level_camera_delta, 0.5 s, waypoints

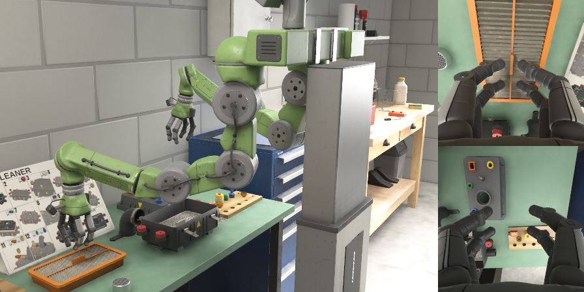R -156 419 1941, -17 98 12, 58 0 82, 53, tips 18 -34 146, 18 35 147, -18 34 146, -18 -34 146. L -406 600 1346, 1 100 1, -81 0 59, 17, tips 18 17 146, 18 -17 147, -18 -17 147, -18 17 146. Base. Camera 1480, 0 23 97, 100 -1 0

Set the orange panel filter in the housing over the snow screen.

R500500500500500500499t500500500i500500500m500500500r500499500 L499548501499501501501t500500500i500500500m500500500r500501500 B500500500
